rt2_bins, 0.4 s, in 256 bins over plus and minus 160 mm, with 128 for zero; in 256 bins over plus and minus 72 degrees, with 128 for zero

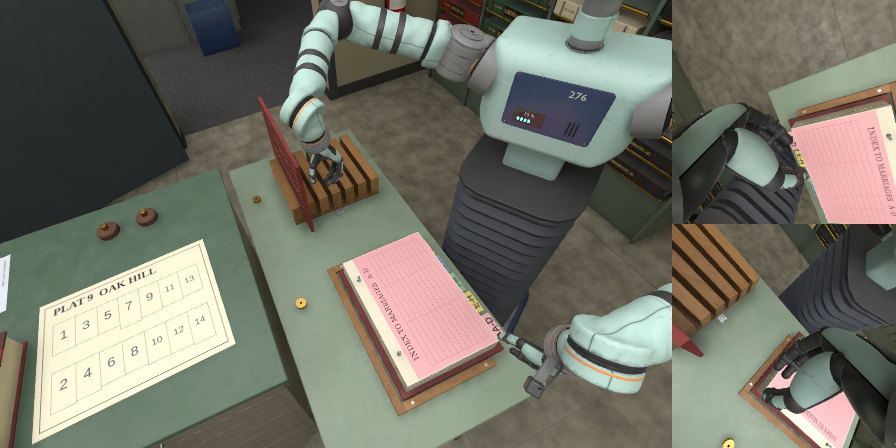R 422 -383 1131, 36 -20 -91, -79 46 -41, 22, tips 13 22 104, 18 57 105, 3 57 105. L 545 125 1109, -20 -76 -62, 18 -65 74, 30, tips 12 -18 104, 17 -60 105, 3 -60 105. Base. Camera 860 62 1736, -45 -43 -78, -60 80 -9

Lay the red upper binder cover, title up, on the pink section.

0 119 64 145 130 132 128 185 128 128 128 128 128 128 128 128 128 128 128 128 128 128 128 162 128 128 128 128 128 128 128 128 128 128 128 128
